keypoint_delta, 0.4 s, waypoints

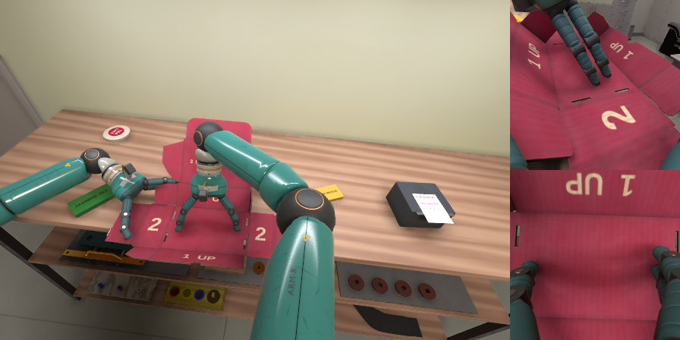R -91 559 357, -2 89 -45, -100 -3 -1, 126, tips 0 -76 145, 12 74 146, -12 75 146. L -216 547 391, 84 30 -46, -46 -6 -89, 126, tips 0 102 126, 12 -103 128, -12 -102 129. Base. Camera 578, 4 70 71, 100 -6 0

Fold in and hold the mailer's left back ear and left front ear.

R499511500494499500509501500t500509503i500501501m500491503 L494507467491515501503485494t500500500i500500500m500500500
